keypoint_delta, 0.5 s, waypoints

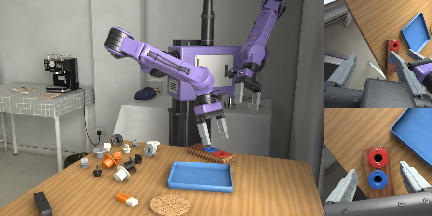R 184 332 1032, 23 94 -25, -74 0 -67, 86. L 312 231 1131, -17 87 -47, -78 -41 -47, 86. Camera 406, 0 21 98, 100 0 0

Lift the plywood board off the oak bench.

R517555485501499499501500499 L499500501493503509507495489
